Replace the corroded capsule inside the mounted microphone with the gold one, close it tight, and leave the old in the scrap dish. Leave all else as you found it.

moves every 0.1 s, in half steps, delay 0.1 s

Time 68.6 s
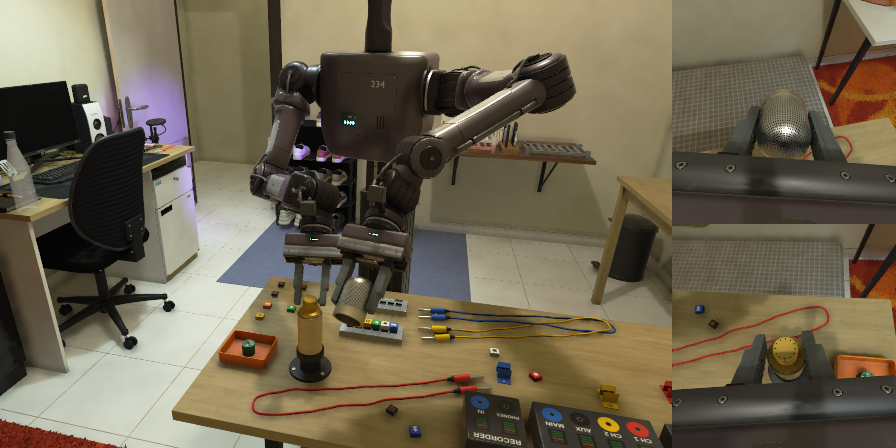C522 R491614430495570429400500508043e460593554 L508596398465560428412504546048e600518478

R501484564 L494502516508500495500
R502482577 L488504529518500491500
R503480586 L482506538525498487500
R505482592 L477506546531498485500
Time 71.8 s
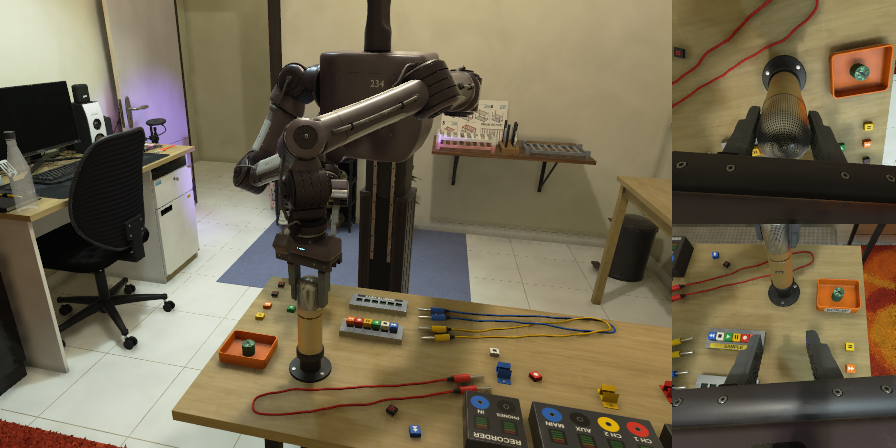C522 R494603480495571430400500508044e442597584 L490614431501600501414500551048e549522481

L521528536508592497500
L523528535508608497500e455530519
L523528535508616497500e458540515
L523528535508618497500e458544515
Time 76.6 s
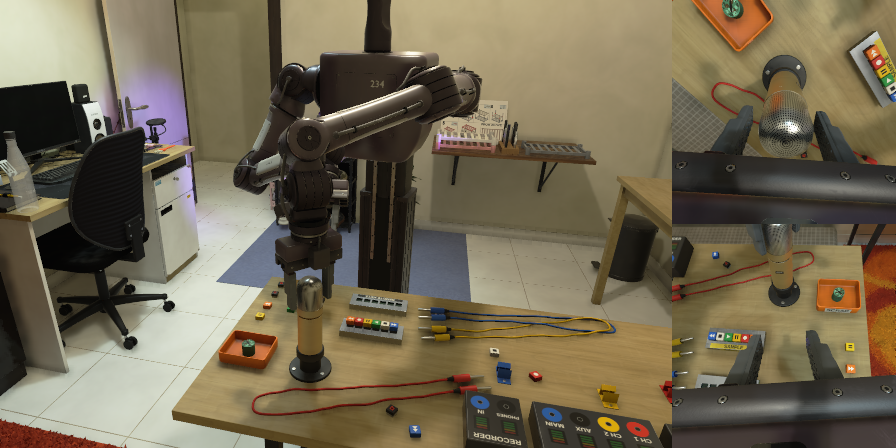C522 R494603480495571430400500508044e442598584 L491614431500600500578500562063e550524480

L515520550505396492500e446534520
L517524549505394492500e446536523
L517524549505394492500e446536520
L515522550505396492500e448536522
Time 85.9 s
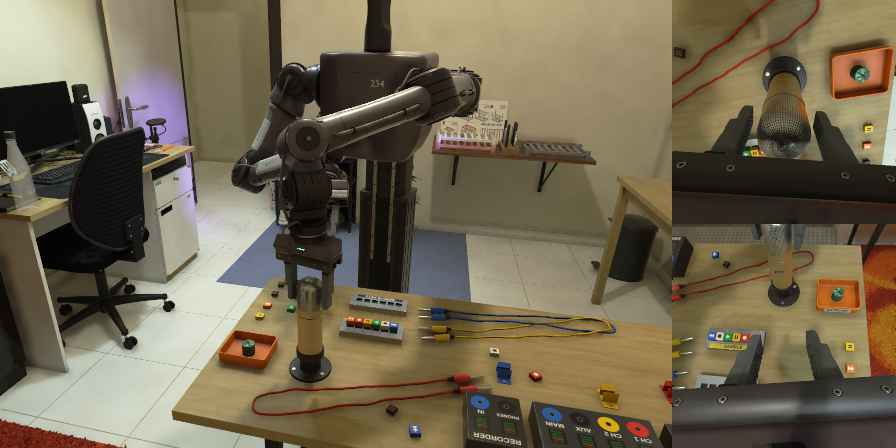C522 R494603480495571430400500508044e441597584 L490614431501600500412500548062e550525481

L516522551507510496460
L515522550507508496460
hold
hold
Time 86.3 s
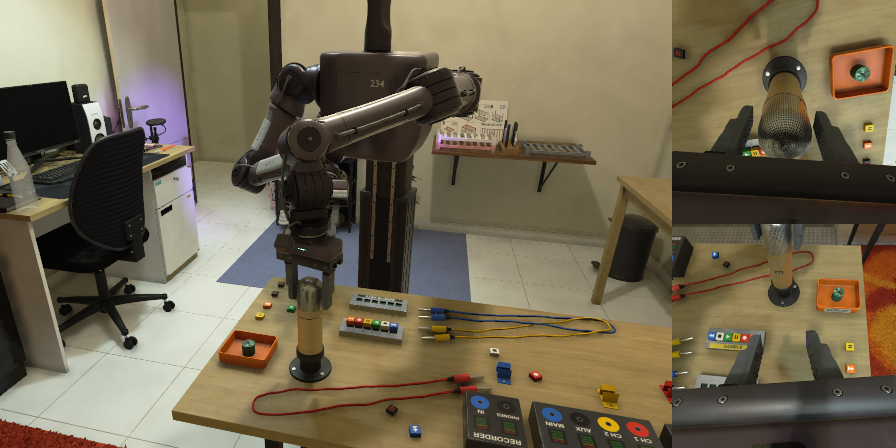C522 R494603480495571430400500508044e441597584 L491614431500600501412500548061e551525480

L515520550506508494460
L515520550506508494490
L515520550506510494490
L515520550506510494490
hold
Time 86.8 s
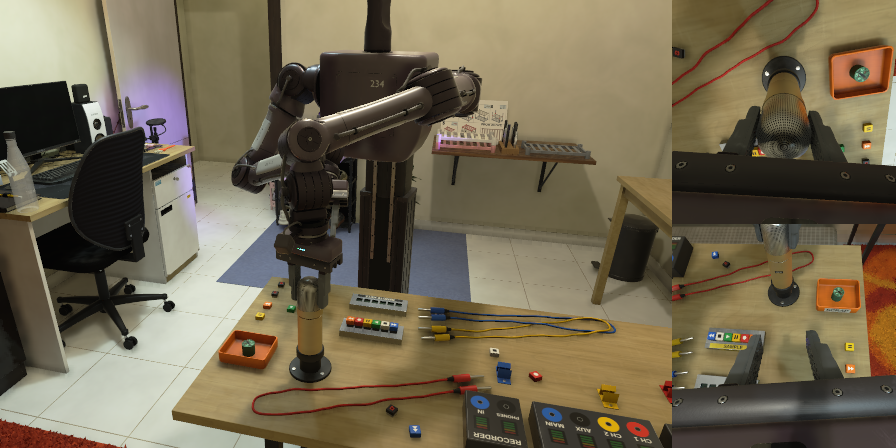C522 R494603480495571430400500508044e441597584 L490614432500600501412500548048e551525480

hold
hold
L515520550506524494500
L516520547507550496500
L516520544507578496500
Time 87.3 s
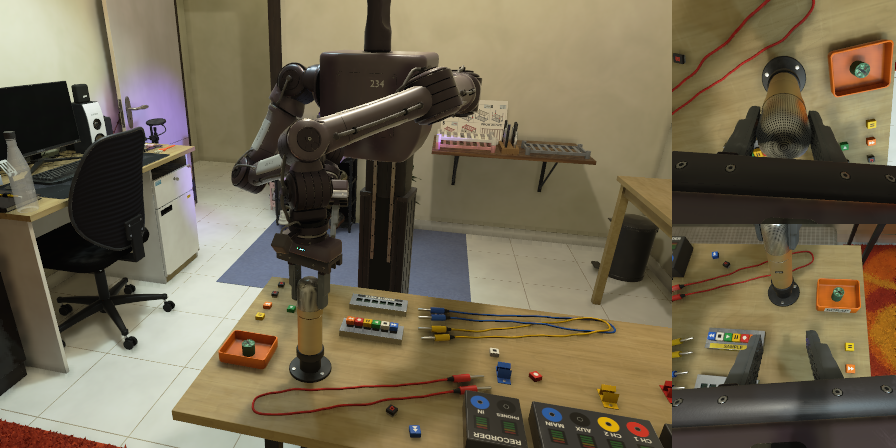C522 R494603480495571430400500508044e441597584 L490614432500600501417500556048e550525480

L519520540505602497500
L519520537505616497500
L519520537506618498500
L519520537506618498500e454530520
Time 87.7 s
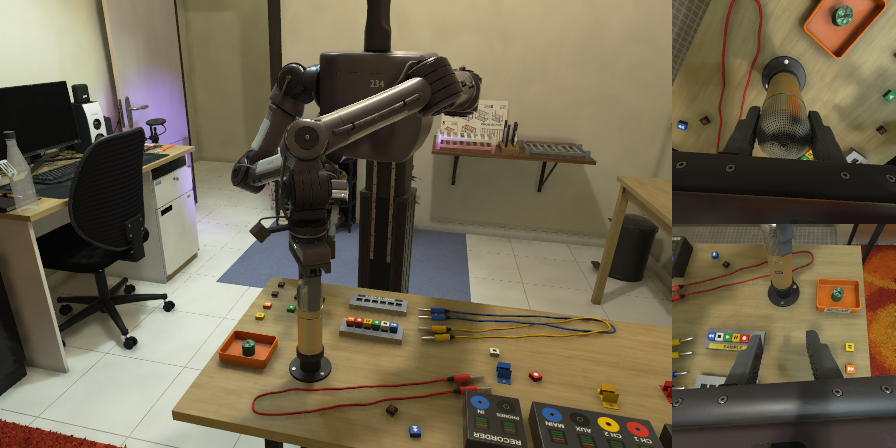C522 R494603479495571430400500508044e441597584 L490615432500600500478500598048e550521481

L518520536506616498500e454540518
L518520536506616498500e454538518
L518520536508616497500e451540517
L518520536508616497500e453542516
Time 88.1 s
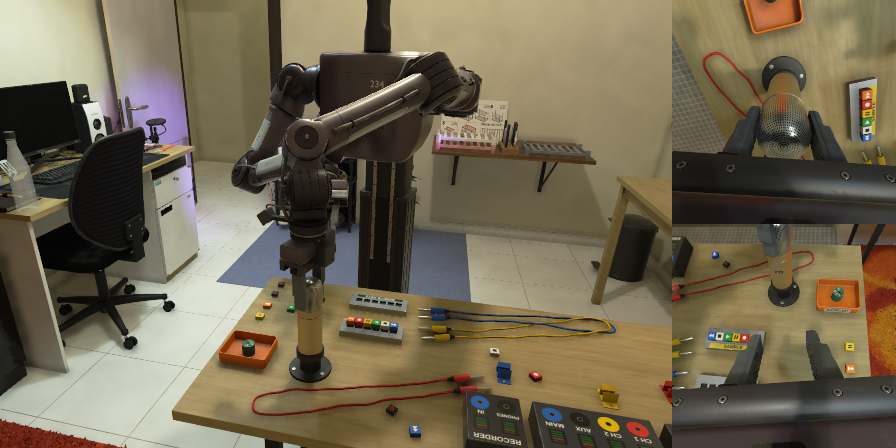C522 R494603480495571430400500508044e441597584 L490615432500600500561500580048e550519481

L518520536508618497500e455540515
L518520536508618497500e457540514
L518520536508618497500e455540515
L518520536508618497500e455542515
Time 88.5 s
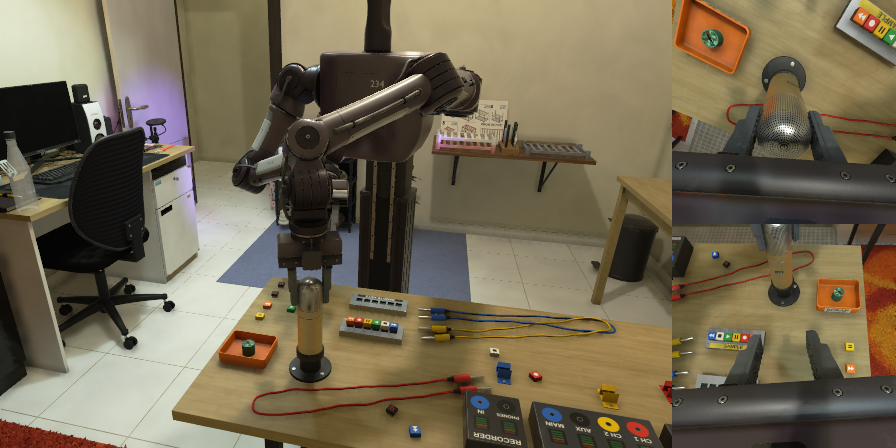C522 R494603480495571430400500508044e441597584 L490615432500600499600500505048e550519481

L518520536508618497500e453538519
L518520536508618497500e453536519
L518520536508618497500e451540520
L518520536507618496500e451540517
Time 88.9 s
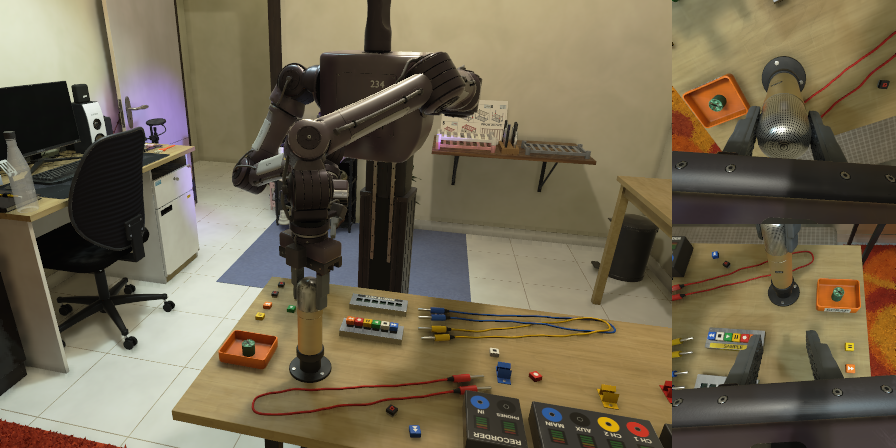C522 R494603480495571430400500508044e441597584 L491615432500600500568500427048e551519481

L518520536507618496500e451538517
L518520536507618496500e450542518
L517520537507618496500e448544519
L517520537507608496500e448538519
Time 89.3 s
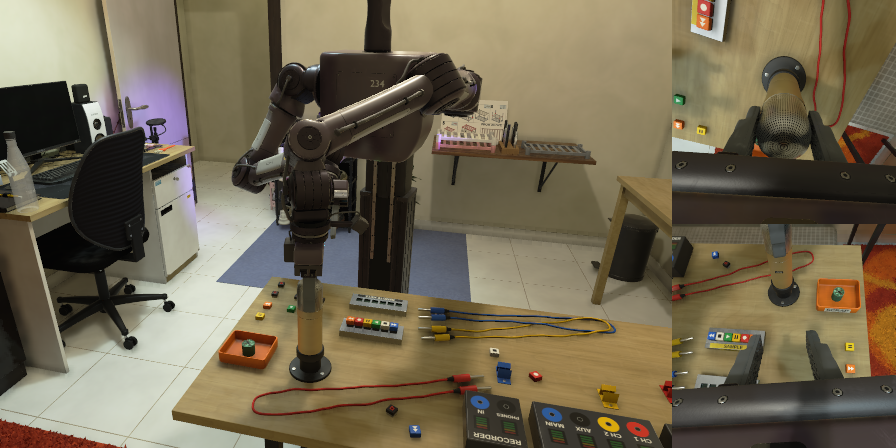C522 R494603480495571430400500508044e441597584 L491615432499600500488500401048e551519481

L517520534507588496500
L517518534506560494500
L517518534506530494500
hold
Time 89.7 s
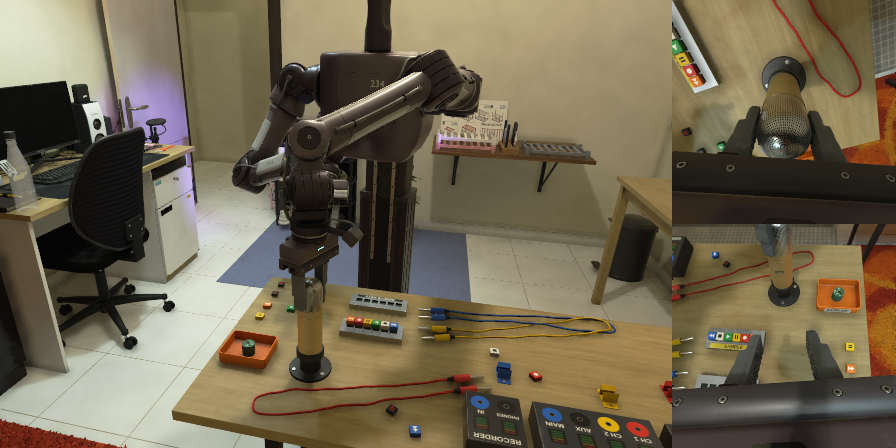C522 R494603480495571430400500508044e441597584 L491615432499600500438500421048e550518482

hold
L519518533506504494514
hold
hold
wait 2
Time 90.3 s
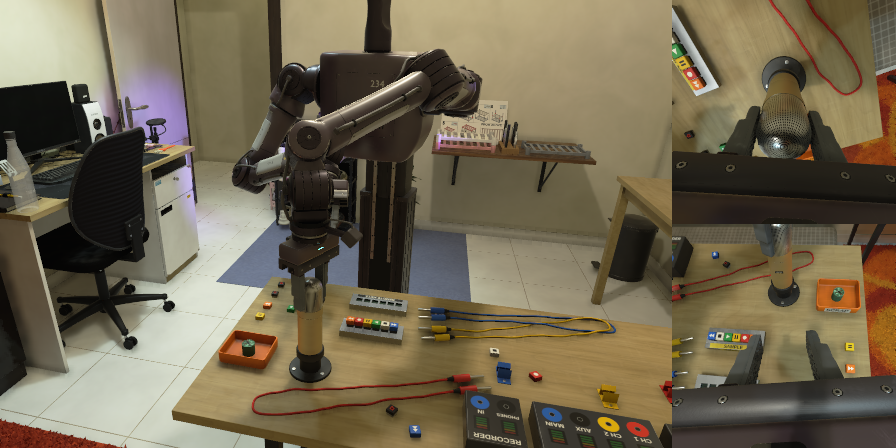C522 R494603480495571430400500508044e441597584 L491615432499600500437500422048e550518482

hold
hold
hold
L517520534505498497500
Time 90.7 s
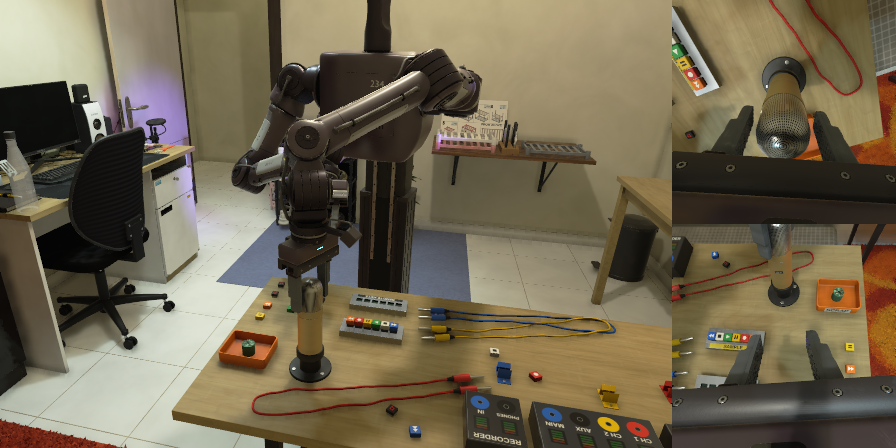C522 R494603480495571430400500508044e441597584 L490615431500600500437500422062e550518482

L518520536504474495500
L519522537506446494500
L517522541506420494500
L516522544505402492500
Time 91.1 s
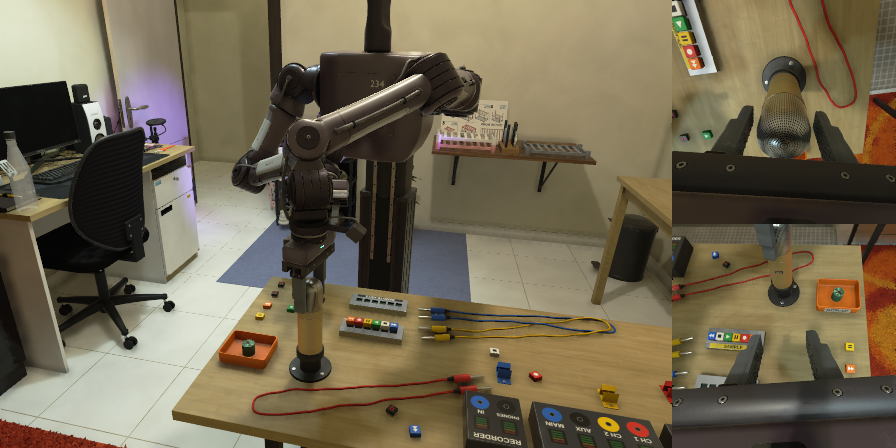C522 R494603480495571430400500508044e441597584 L490615432500600500464500407062e550519481

L515520545505396492500
L514522548506396494500
L515522550506394494500e451544517
L515522550505394492500e446530523
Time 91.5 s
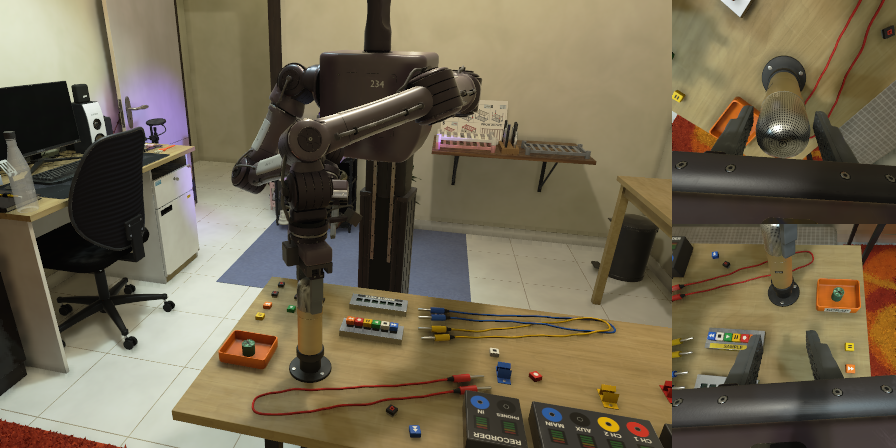C522 R494603480495571430400500508044e441597584 L490615431500600501548501412062e551525480

L514520551505396492500e446528523
L514520551505396492500e446534523
L515522550505396492500e447534522
L514522548505396492500e445532521
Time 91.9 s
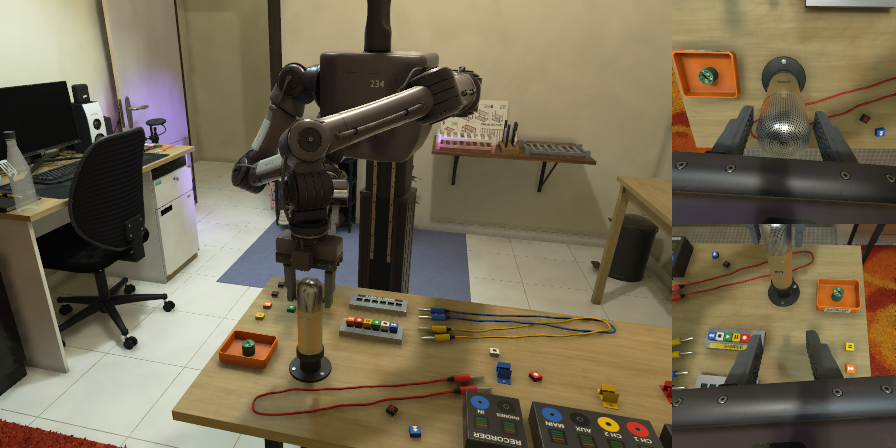C522 R494603480495571430400500508044e441597584 L491615432500600500598500480062e551525480

L514520548505396492500e445532521
L514518548503396493500e450532523
L515520550505394492500e446534520
L515524550506394494500e449534524
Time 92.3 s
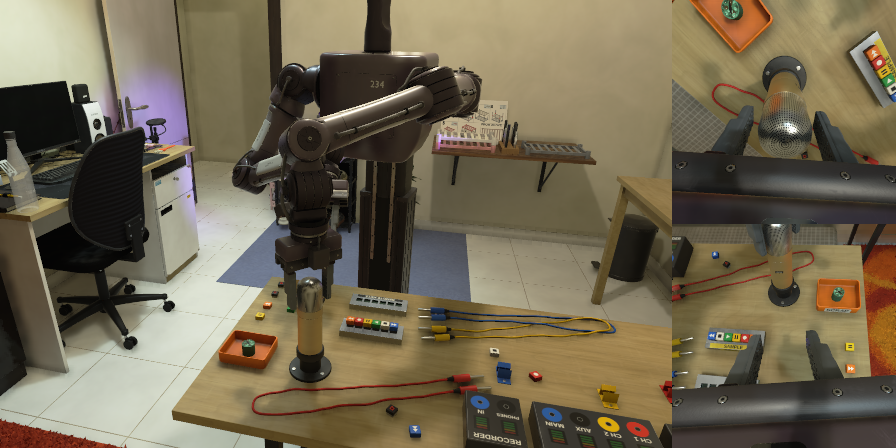C522 R494603480495571430400500508044e441597584 L490614431500600500579500562062e551524480

L514522551506396494500e449536521
L515522550505396492500e446536520
L515522550505396492500e445532526
L512522552506396494500e447532525
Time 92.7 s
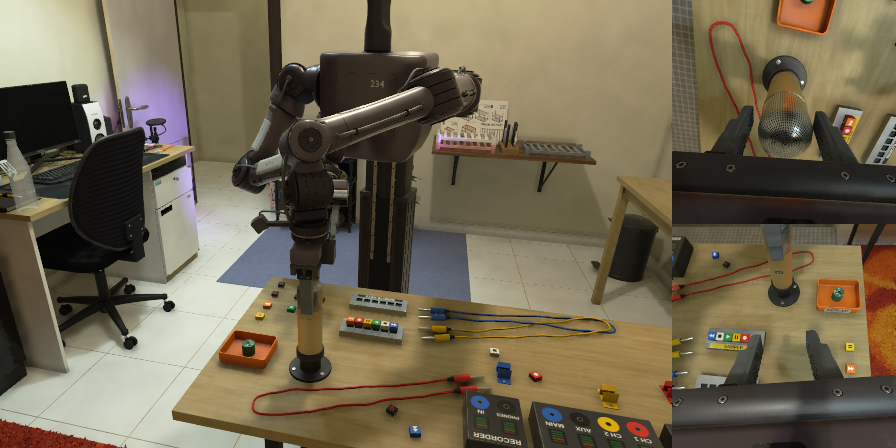C522 R494603480495571430400500508044e441597584 L491615431500600500492500600062e551525480

L513520549506396494500e446532523
L515522550505400492500e445536521
L514520551505414492500e446530523
L515522552506436494500e450528523
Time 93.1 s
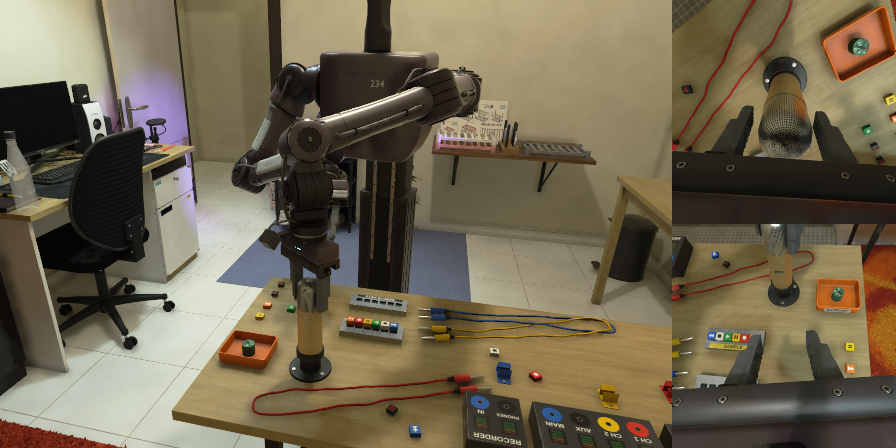C522 R494603480495571430400500508044e441597584 L491615432500600500422500563062e551525480

L514520548506470494500
L515520545507496496500
L514520548507506496500
hold
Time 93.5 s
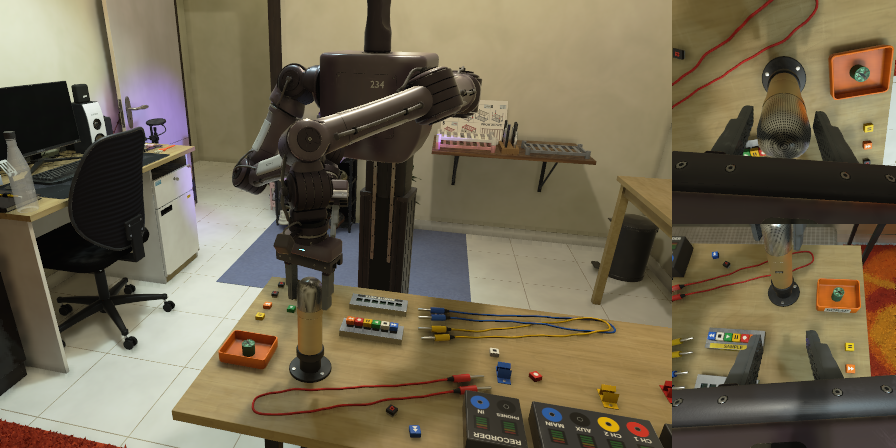C522 R494603480495571430400500508044e442598584 L490615432500600500412500548062e551525480

L515522550506508494460
L515522550506508494460
L514522548507510496460
hold
L514520548507508496460
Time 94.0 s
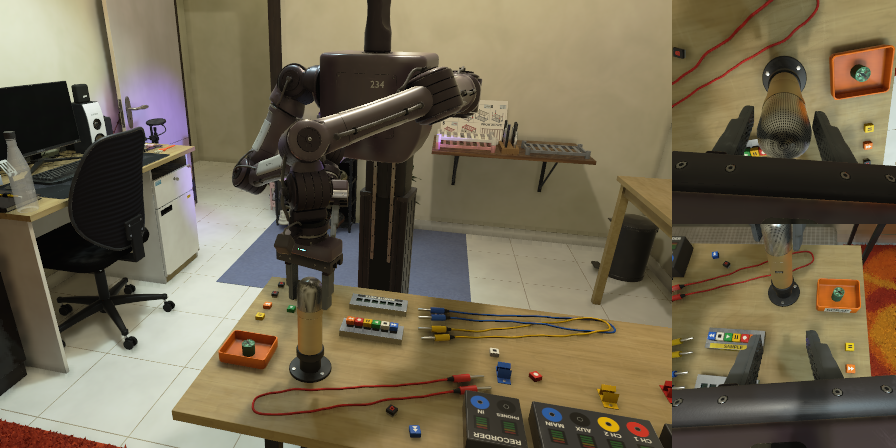C522 R494603480495571430400500508044e442597584 L490615432500600500412500548053e551525480

L515520550506508494490
L515520550506508494490
L515520550507508496490
hold
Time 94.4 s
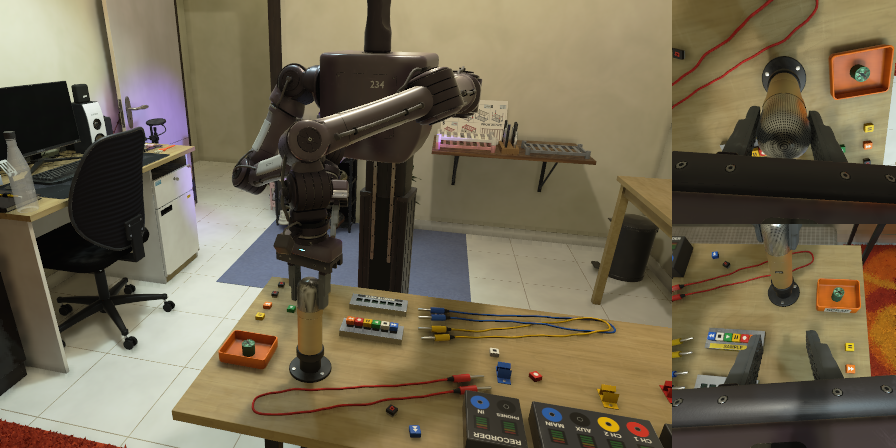C522 R494603479495571430400500508044e442597584 L490615432500600500412500548048e551525480

hold
L515520550506512494500
L516520547507534496500
L518520546507562496500
L518520543507586496500
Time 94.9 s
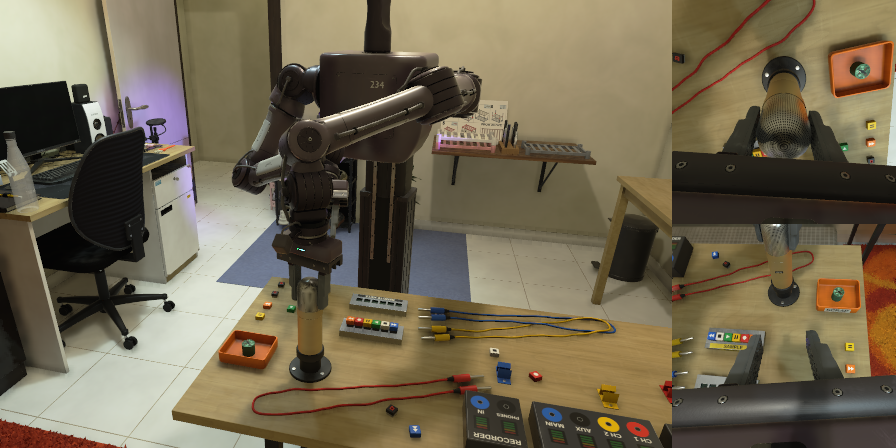C522 R494603480495571430400500508044e441597584 L490615432500600500417500556048e551524480

L518520539507602496500
L519520537505610497500
L519520537506614498500
L519520537507612496500e449530521
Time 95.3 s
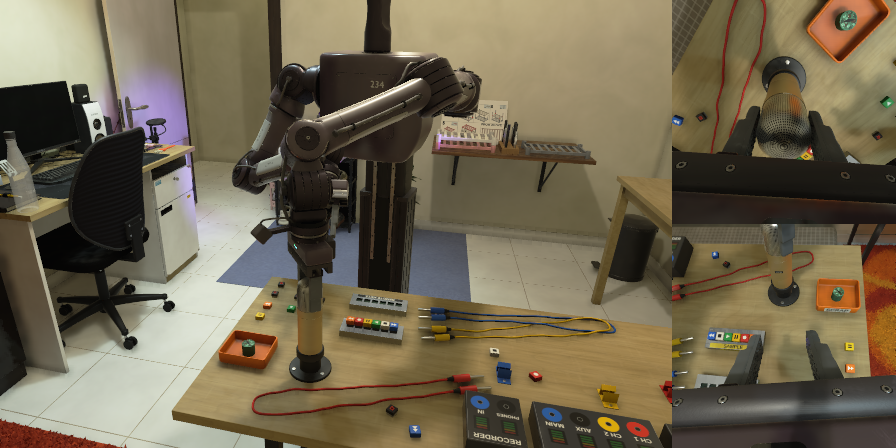C522 R494603480495571430400500508044e442597584 L490615432500600500472500596048e551520481

L519520537507610496500e450546515
L519520537507610496500e452546514
L521520536507610496500e453540516
L521520536507610496500e453540516
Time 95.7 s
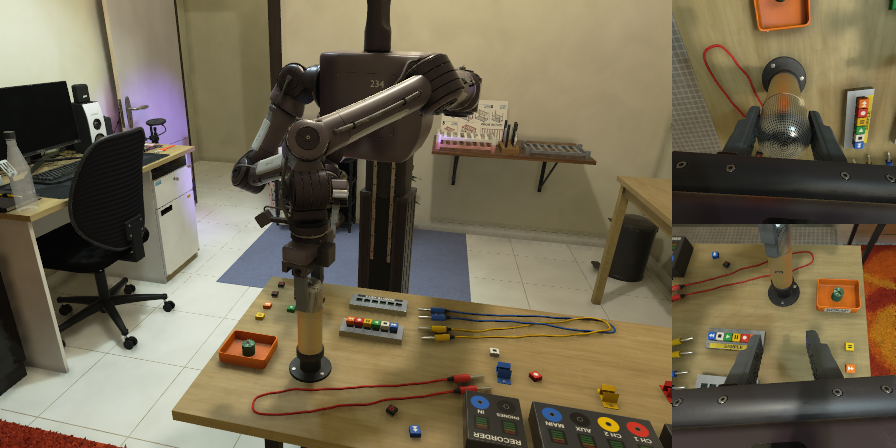C522 R494603480495571430400500508044e441597584 L490615432500600500551500586048e551520481

L519520537507612496500e451538517
L519520537507612496500e451536517
L519520537507610496500e451538517
L518520536507610496500e448540519
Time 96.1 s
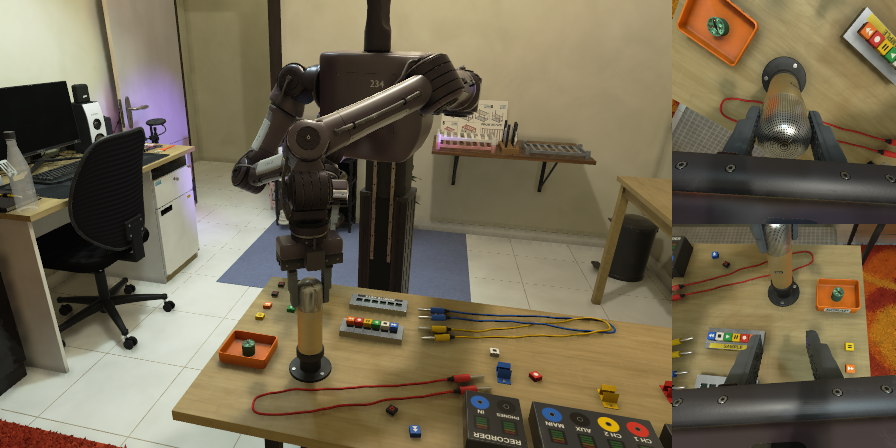C522 R494603480495571430400500508044e441597584 L490615432500600500598500521048e551520481

L518520536507610496500e448540519
L518520536507612496500e450538518
L518520536507610496500e451540517
L518520536507610496500e451538517
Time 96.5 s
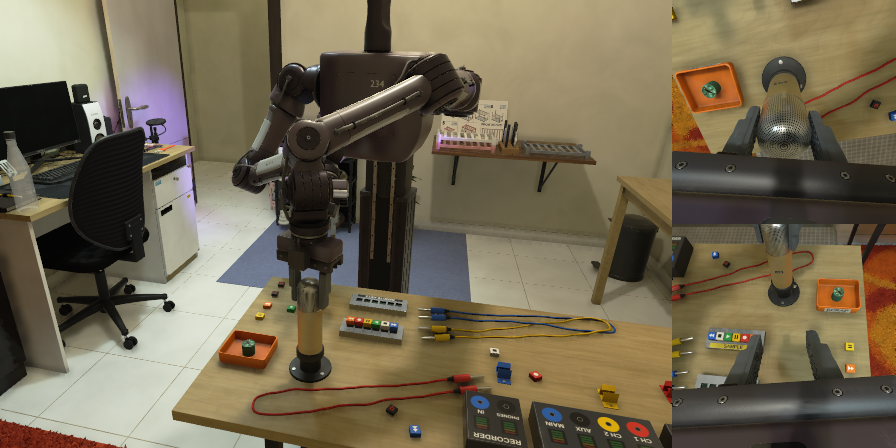C522 R494603480495571430400500508044e441597584 L490615432500600500583500443048e550520481

L518520536507612496500e450542518
L518520536507612496500e451538517
L518520536507608496500e451534517
L518520536507592496500e451536517
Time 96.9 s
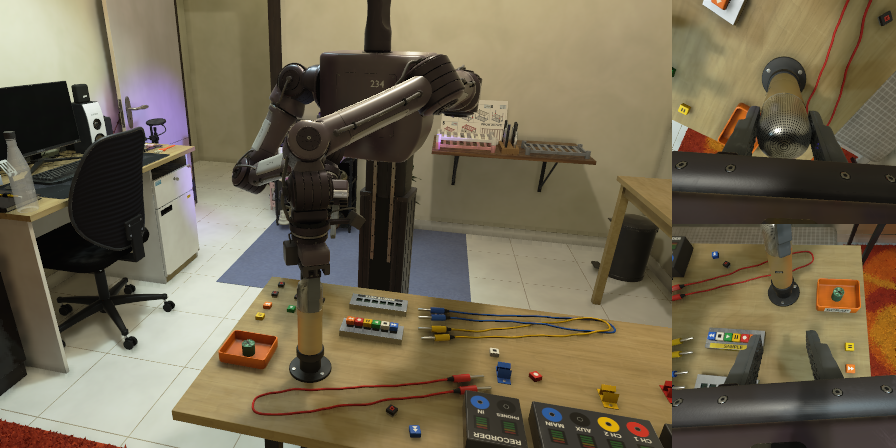C522 R494603480495571430400500508044e441597584 L491615432500600500516500401048e551520481

L518520536507572496500e450542518
L518520536507546496500
hold
hold
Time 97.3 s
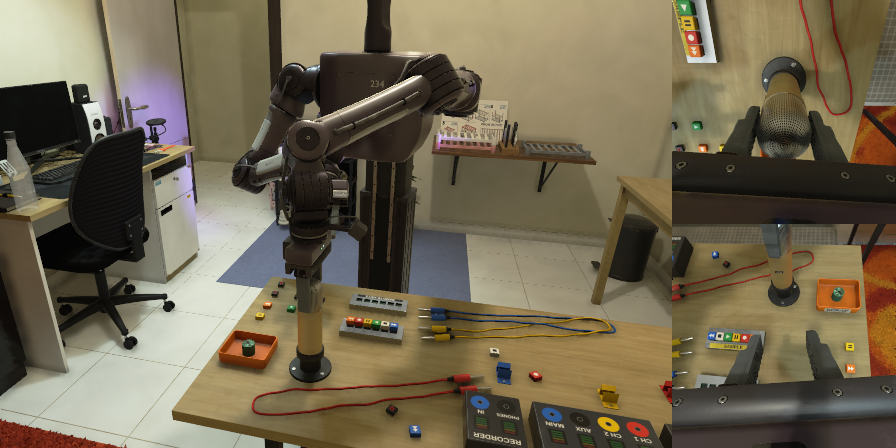C522 R494603480495571430400500508044e441597584 L491615432500600500468500405049e550520481

hold
hold
L518520536505522497500
L518520536505534497500
L517520537507536496500e450542518
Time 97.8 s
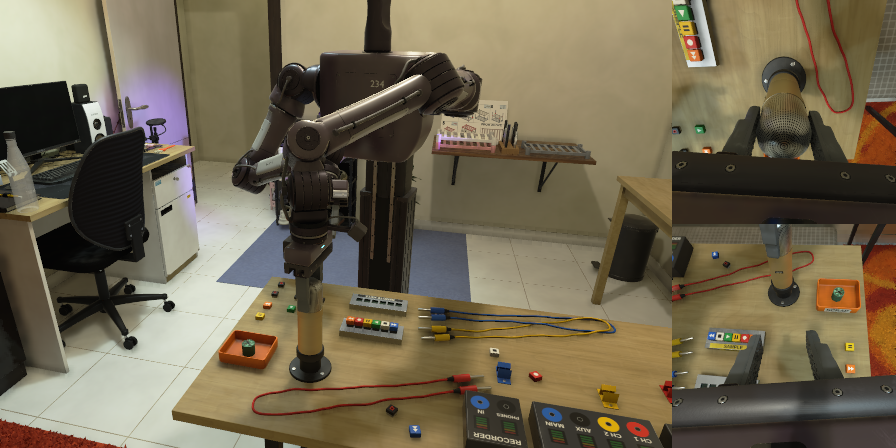C522 R494603480495571430400500508044e441597584 L491615432500600500462500407049e551519481

L517520537507532496500e450550515
L517520537505522497500
hold
hold
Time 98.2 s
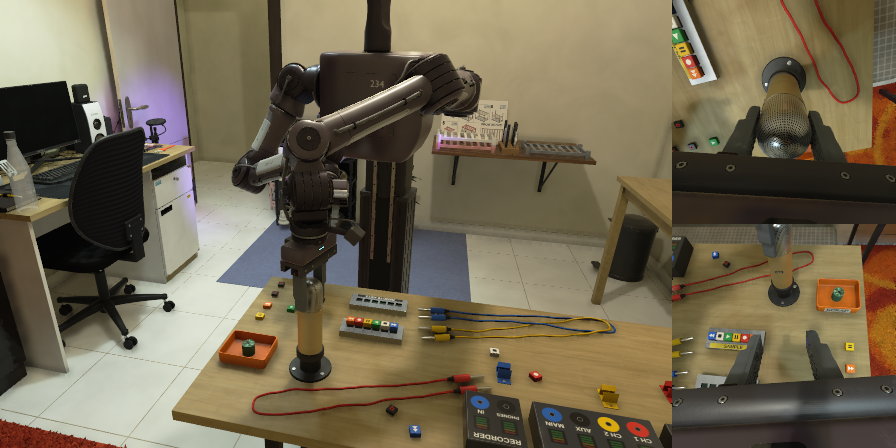C522 R494603480495571430400500508044e441597584 L491615432500600500447500415048e551520481

hold
L517520537506510494527
hold
hold
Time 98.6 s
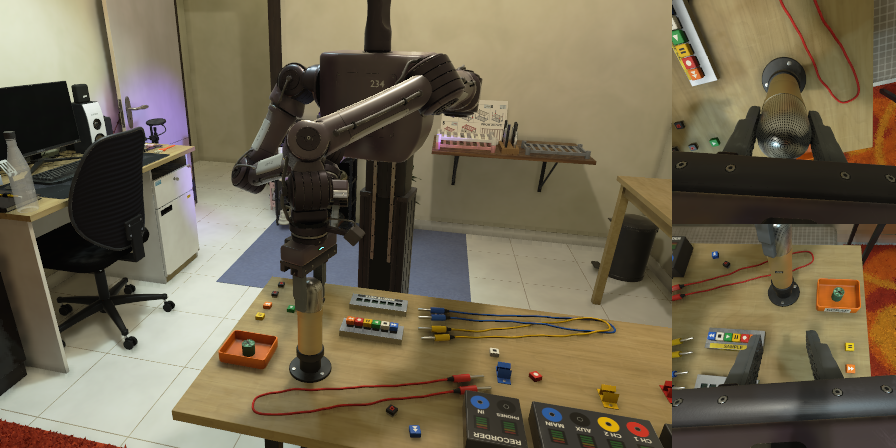C522 R494603480495571430400500508044e441597584 L491615432500600500447500415048e551520481

hold
hold
hold
L519520537
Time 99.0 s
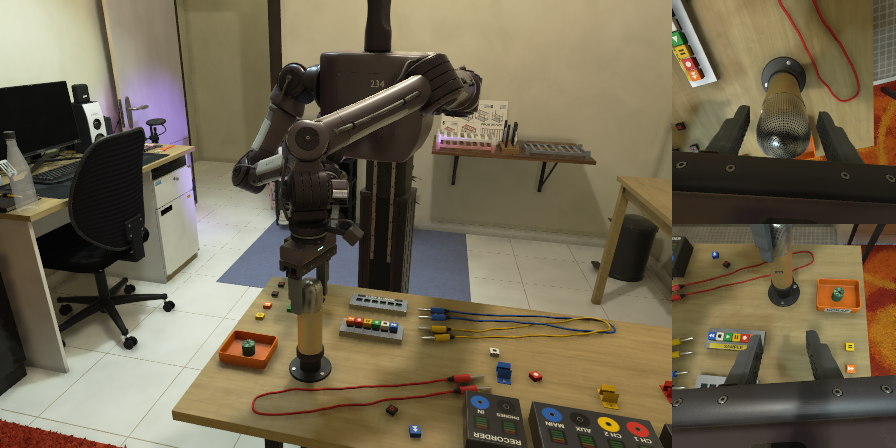C522 R494603480495571430400500508044e441597584 L490615432500600500446500416075e550520481

hold
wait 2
L518516536
L518494536
L518468536505504497500
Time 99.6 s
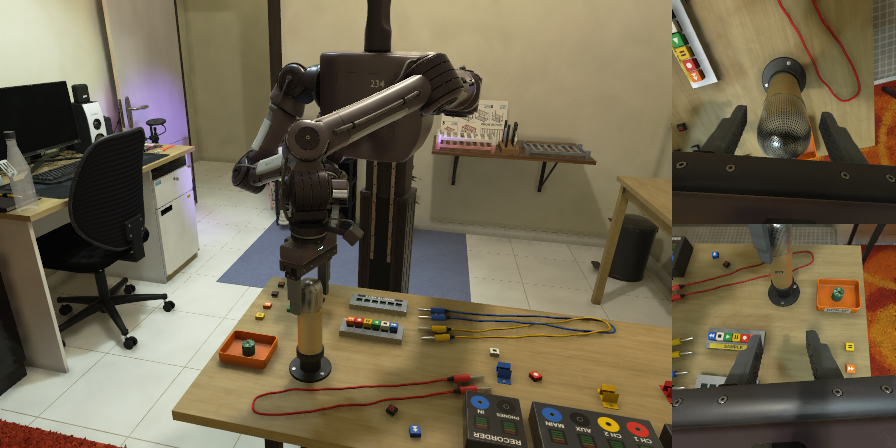C522 R494603480495571430400500508044e441597584 L491615431500600500445500416075e550519481

L519450537503504498500
L520446539500504500500
L524462537492502505500e523500492
L526482533483500514500e557516478
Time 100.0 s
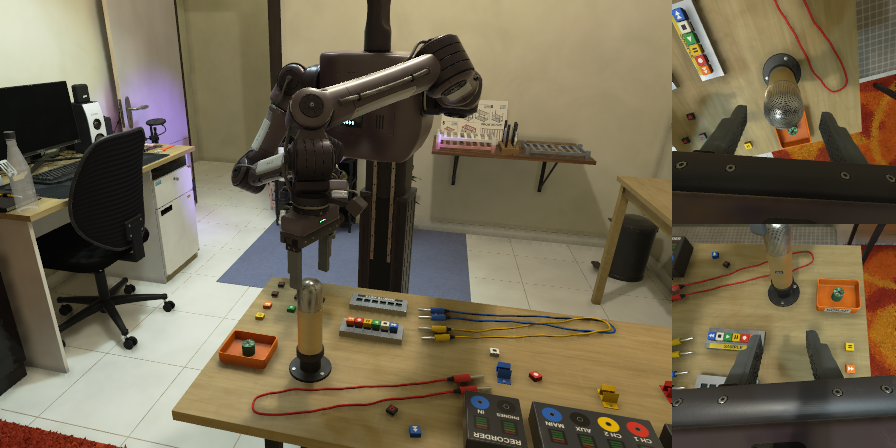C522 R494603480495571430400500508044e441597584 L491600432498600497445496416075e556510482

L527490535476502518500e570518479
L524486537472502520500e569510489
L523480533472500523500
L521478532472500523500
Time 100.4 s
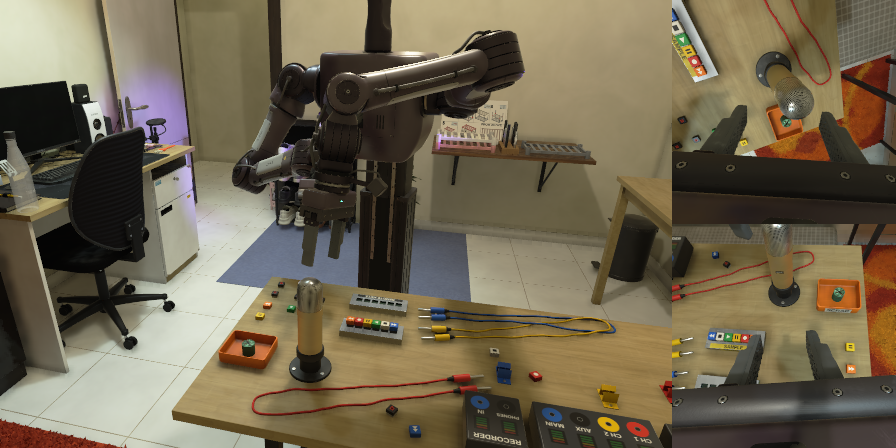C522 R494603479495571430400500508044e441597584 L496596438484597479447474419075e579509478

L521480532472500523500
L523480533472500523500
L524482534474500522500
L523480533474500522500
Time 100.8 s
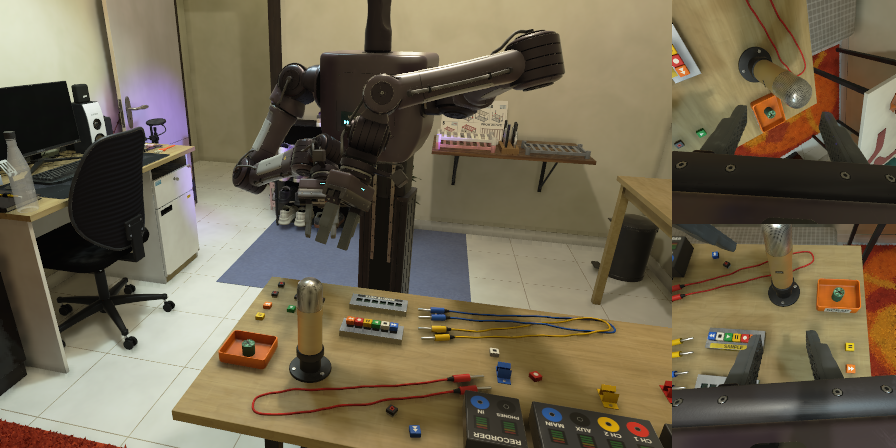C522 R494603480495571430400500508044e442597584 L501591444468585459454448428075e597509479

L518482529477500520500
L513488525483500514500
L508494516490500506500
hold
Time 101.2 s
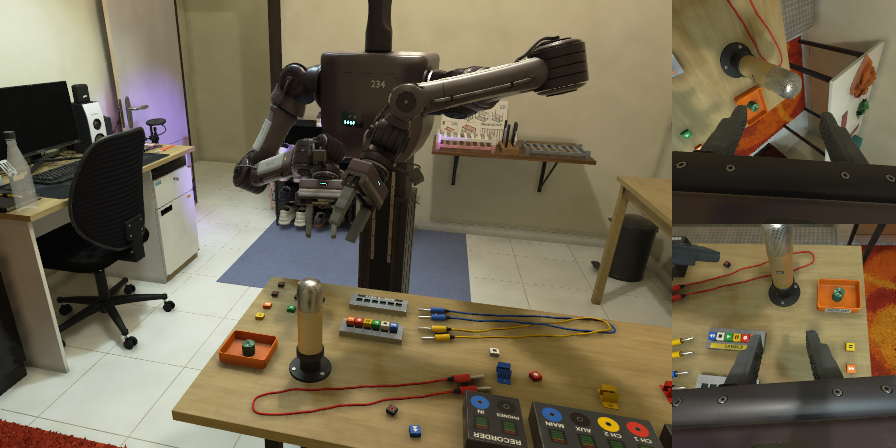C522 R494603480495571430400500508044e442597584 L506587450456570444463429440075e609512482

hold
hold
hold
hold
